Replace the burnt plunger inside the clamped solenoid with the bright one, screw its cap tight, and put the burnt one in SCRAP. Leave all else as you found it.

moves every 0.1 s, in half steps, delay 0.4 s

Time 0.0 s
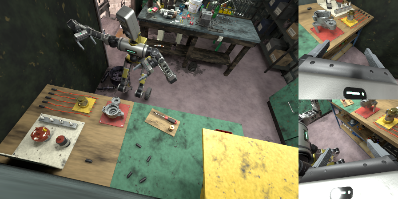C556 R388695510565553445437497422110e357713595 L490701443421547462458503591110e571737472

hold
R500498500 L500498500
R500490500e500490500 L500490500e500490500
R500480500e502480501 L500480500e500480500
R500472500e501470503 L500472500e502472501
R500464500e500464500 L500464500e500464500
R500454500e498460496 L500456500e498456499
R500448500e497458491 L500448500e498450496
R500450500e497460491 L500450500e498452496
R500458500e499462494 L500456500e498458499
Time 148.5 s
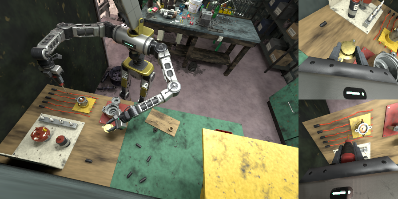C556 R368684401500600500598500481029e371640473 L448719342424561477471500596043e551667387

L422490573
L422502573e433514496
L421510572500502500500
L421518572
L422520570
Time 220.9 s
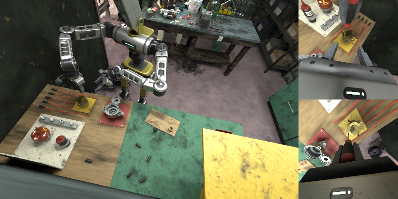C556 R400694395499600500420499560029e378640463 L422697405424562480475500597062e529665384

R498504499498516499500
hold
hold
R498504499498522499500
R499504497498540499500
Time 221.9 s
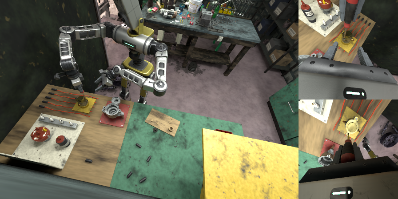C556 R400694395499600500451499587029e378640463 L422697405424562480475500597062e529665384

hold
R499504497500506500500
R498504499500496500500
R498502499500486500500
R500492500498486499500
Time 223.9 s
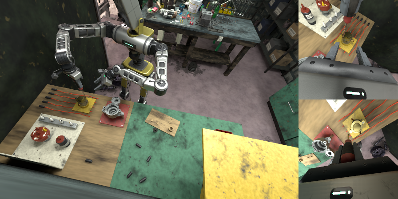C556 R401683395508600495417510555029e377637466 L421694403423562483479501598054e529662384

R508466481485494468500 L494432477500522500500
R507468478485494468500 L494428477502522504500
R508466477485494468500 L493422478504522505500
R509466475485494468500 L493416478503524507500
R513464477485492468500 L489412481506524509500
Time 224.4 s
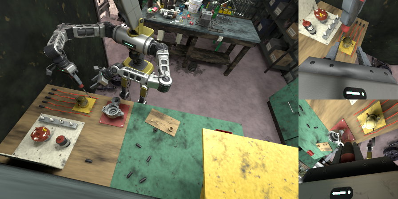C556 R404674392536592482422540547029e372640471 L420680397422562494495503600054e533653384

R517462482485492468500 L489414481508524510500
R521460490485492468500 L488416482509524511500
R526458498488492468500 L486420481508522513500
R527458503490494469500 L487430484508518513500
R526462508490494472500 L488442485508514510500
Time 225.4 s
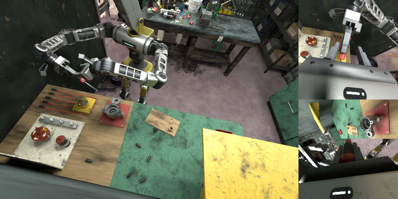C556 R413654386581552472454585524029e372650469 L415639387418547531532494594054e523647384

L500500500
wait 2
L496504502502500501500
L492512504502500504500
L484520509503500507500
L480528508502500508500
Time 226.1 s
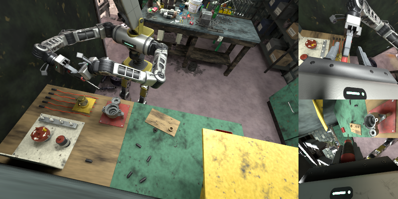C556 R414653387583548472457587522029e371651470 L414637386417545533534494594054e521646385

L475530512503500507500
L472530513502500504500
L473526511501500503500
L477524509
L484518506
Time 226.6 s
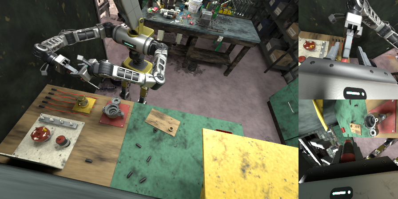C556 R415653387583548472457587522029e371651470 L411641387415541534534494594054e521650385

L489512505
hold
hold
hold
L500500500500500500460
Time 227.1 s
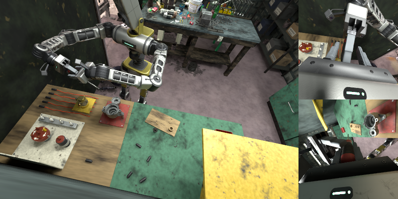C556 R415653387583548472457587522029e371651470 L405647390415539534535494594054e517654385

L500500500500500500460
L500500500500500500466
hold
hold
hold
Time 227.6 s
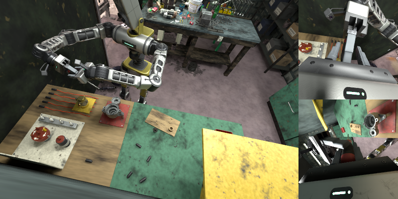C556 R415653387583548472457587522029e371651470 L405648390414539534535494594034e517654385

R500500500501500498521
hold
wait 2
R496498502
R489494505
R476484508
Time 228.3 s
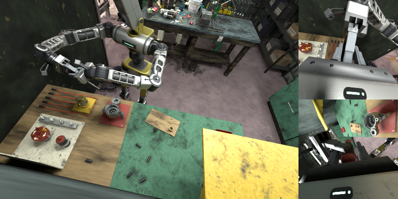C556 R414653387583548472457588522050e371651470 L405648390415539534535494594032e517654385

R461476512
R450472517
R446470519
R450470517 L505500496501498498500
R457476514 L511504491501492498500
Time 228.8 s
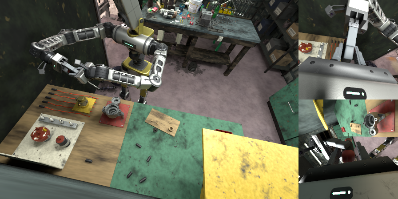C556 R411650388583548472457588522050e371650470 L405648390414539534535494594032e517654385

R470484509 L524510482502482497500
R485492504 L537516474503472495500e560486492
R496496502 L546518468504468493500e567480494
L549520466504466493500e569478498
L551522464504464493500
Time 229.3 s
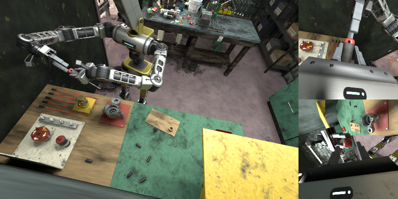C556 R398643392584548472457588522050e371646471 L406649389413539531531493595032e518654385

L551522464504462493500
L552522465506462492500
L554524466507464493500
L556526467506464494500
L557526466504462493500
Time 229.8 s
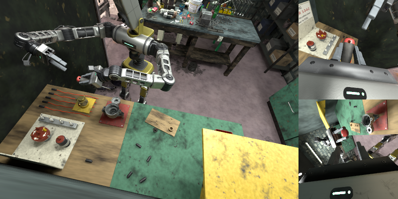C556 R397643393584548473457588522050e371645471 L418654380410543505500488599032e535650384

L557524468504462493500
L559526470504462493500
L561528471506462494500
L563530470506462494500
L562530472505462496500
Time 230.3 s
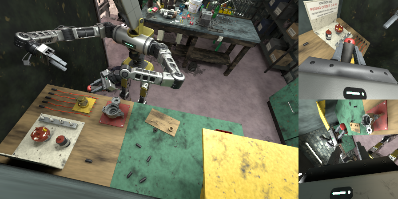C556 R397643393584548473457588522050e371645471 L433661371416549477466485593032e549646386

L564530473503462495500e527500511
L564530476505462496500
L566530477505464496500
L568534478506464494500
L569534479505462496500
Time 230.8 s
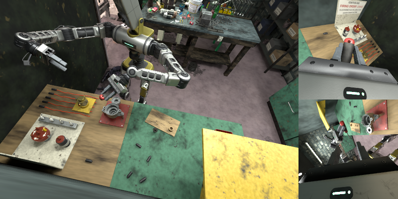C556 R397643393584548473457588522050e371645471 L449668364431554452436483575032e558648389

L571534480505462496500
L572534483505462496500
L572534486505462496500
L574538487505462496500e519504511
L575538488507462497500
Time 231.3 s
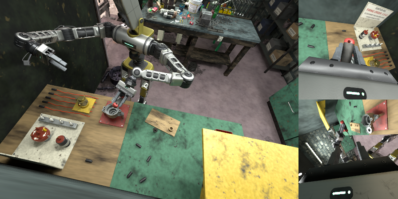C556 R397643393584548473457588522050e371645471 L470678357455559433412483545032e566651392

L577536489507462497500
L577538493507464497500
L578540495504464498500
L580540496506462499500
L580542498507462497500
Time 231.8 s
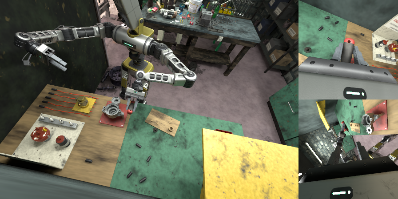C556 R397643393583548472457588522050e371645471 L487686354479563425402484514032e571652395

L581542501507462497500
L582544504507462500500
L583544505507462500500
L585546506507462500500
L584546511508464498500
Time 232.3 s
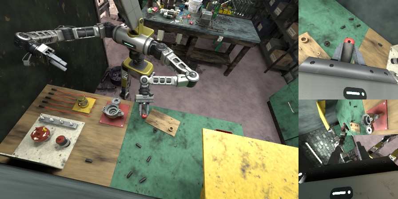C556 R397643393583548472457588522050e371645471 L509697353506566426403486480032e577656399

L585546513508464498500
L587548517510462499500
L589550518509462501500
L589550521511464502500
L590550524512464501500
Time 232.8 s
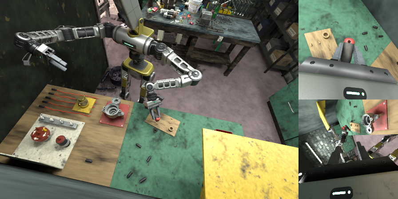C556 R397643393583548473457588522050e371645471 L531709355530571436415489448032e583658405

L588550527512466501500
L585548528512468501500
L573540525510472499500
L551528517507480500500
L527516511504488501500
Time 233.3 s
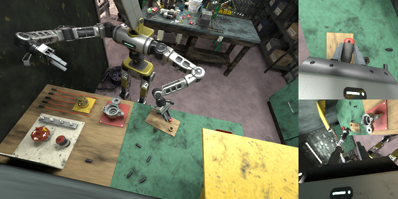C556 R397643393583548472457588522050e371645471 L555723360548576457438495422032e590659412

L511506505
hold
hold
hold
hold
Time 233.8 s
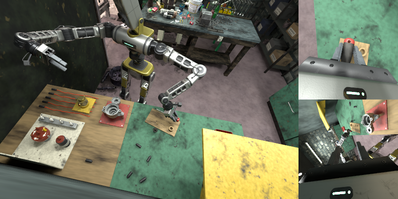C556 R397643393583548472457588522050e371645471 L569731365555579472454500411032e594658417

L498504499
L498512499498500499500
L496522499496500495500
L496530499497500493500
L496534499496502495500
L497534498e486506481
L497530501498500499500
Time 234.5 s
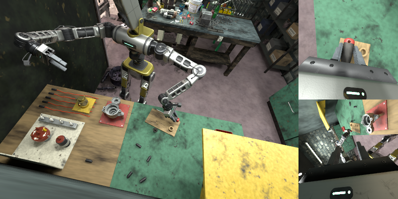C556 R397643393583548472457588522050e371645471 L569732365556578471454500411032e593658416

L498524499
L501518503
L500512500
hold
hold
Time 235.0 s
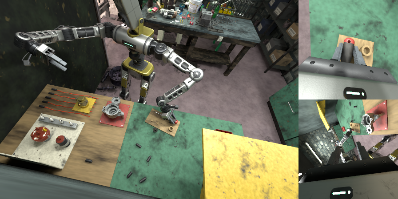C556 R397643393583548473457588522050e371645471 L568741365558575469454499411032e589661411

hold
L500500500500500500518
hold
hold
hold
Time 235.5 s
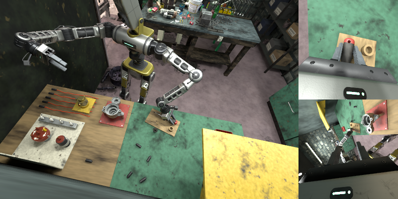C556 R397643393583548473457588522050e371645471 L568743365558575469454499411032e588662410

L499494502
L495486504
L491474506
L486462507
L480450508
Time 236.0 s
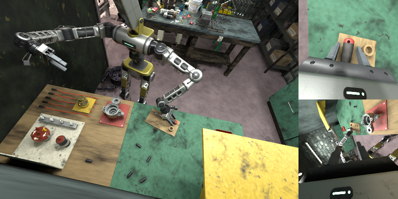C556 R397643393583548472457588522050e371645471 L568743365558575469454499411050e588662410

L476444508500502500500
L467448499497506498484
L451456487494510494500
L430468475491518492500
L413478468489524491500
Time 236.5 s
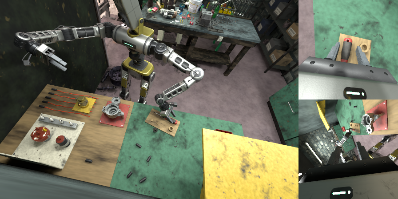C556 R397643393583548473457588522050e371645471 L564734367558575469454499411050e590660412

L403486469491528489500
L399490475491530489500e430514443
L400490481494532491500
L404486486497530491500
L421488493498526492500
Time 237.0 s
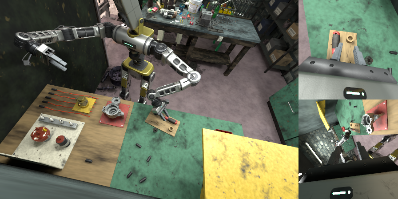C556 R397643393583548473457588522050e371645471 L547724362557569455440497420034e583661405

L445490497499518494500e462490477
L469494499499510497500e477480484
L488496499500504500500e488482492
L497500501e495490497
hold
